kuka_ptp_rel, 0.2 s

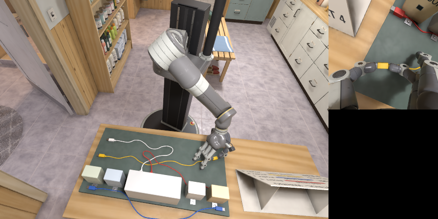R joints -15 62 50 119 83 -54 20, 379 440 31, 32 22 -92, 72 -69 9, 31, tips 0 -29 157, 30 95 177, 0 25 160, -30 107 171. Torso joints 844. Base. Camera 850 355 886, -56 -28 -78, -49 87 4

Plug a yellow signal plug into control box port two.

PTP_REL {A1 0.44, A2 -1.09, A3 0.44, A4 0.80, A5 0.12, A6 0.32, A7 -0.63}
GRIP(32.8)
SET_thumb({thumb_x 0.0, thumb_y -0.8, thumb_z 1.1})
